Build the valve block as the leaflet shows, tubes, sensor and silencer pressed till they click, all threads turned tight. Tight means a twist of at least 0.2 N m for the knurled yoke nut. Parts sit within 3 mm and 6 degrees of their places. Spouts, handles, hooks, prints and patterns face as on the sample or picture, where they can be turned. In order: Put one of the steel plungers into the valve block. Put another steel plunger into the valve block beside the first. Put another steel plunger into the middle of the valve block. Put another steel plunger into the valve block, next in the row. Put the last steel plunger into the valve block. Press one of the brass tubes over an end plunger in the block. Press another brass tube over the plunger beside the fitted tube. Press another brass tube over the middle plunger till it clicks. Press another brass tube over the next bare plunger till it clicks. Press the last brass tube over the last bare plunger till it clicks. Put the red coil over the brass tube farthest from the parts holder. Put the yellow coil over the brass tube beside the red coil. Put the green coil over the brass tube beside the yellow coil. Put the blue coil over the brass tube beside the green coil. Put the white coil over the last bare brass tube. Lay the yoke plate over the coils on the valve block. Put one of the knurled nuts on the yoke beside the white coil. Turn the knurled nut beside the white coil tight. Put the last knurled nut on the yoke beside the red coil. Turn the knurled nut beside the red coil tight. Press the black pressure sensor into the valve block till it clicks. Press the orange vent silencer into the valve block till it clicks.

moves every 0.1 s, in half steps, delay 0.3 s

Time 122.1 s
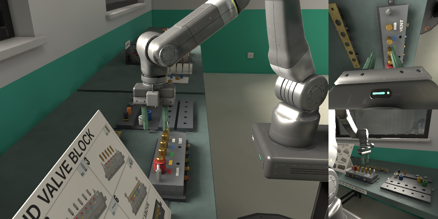C523 R491593439500600500599500489044e564477449

R487512604
R487512604
R490512602
R490512602
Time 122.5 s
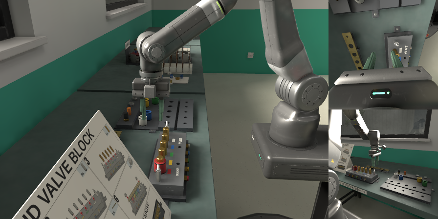C523 R488596462500600499599500490044e560477457

R488510602
R488510602
R488512602
R488512602
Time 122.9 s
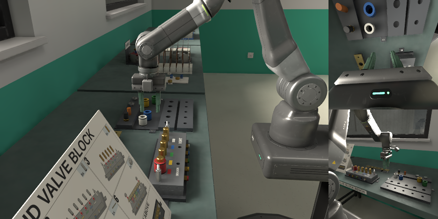C523 R485599485500600499599500489044e555479467

R490512602
R490510602
R488510602
R488512602
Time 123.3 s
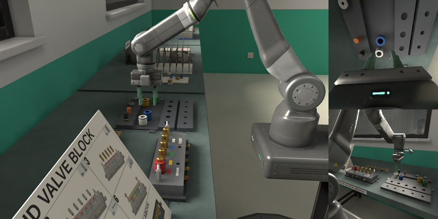C523 R482601508500600499599500490044e549484477

R488514600
R488514592
R491516580
R495516554
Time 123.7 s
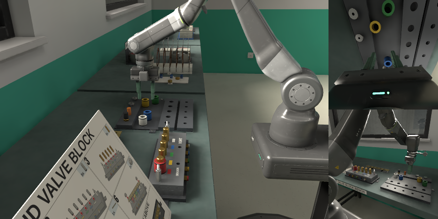C523 R479604531500600499599500490044e543490489

R497514528
R500506508
R502500500
hold
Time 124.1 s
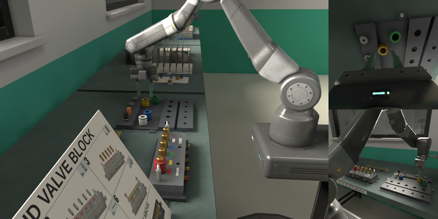C523 R477608546500600499599500490044e539497499

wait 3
R501498496
R501498494
hold
hold
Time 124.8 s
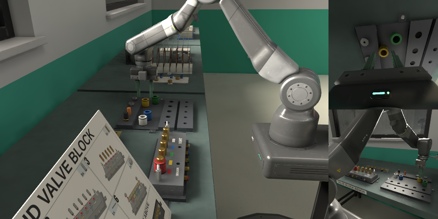C523 R477609547500600500599500489044e538498500

hold
R502512499
R505524497
R502528499
R500524498500500500460
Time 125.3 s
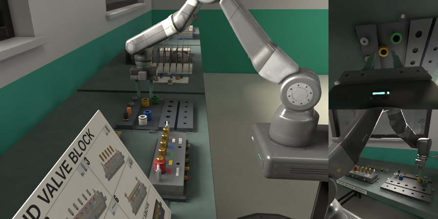C523 R477609546500600500599500489044e538497500

R502516499500500500460
R502506499502500500460
hold
hold
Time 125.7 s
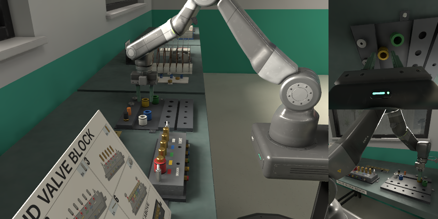C523 R478615546500600500599500489044e536500501

R500498498500500500490
R500496498500500500490
R502496499500500500490
hold
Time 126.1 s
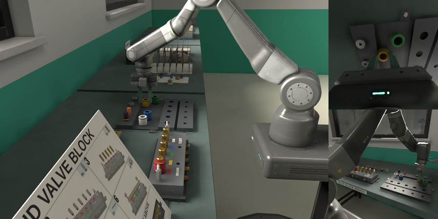C523 R478616546500600500599500489031e536500501

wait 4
R500486498
R500470498
R501444496
R505426487
R509434453
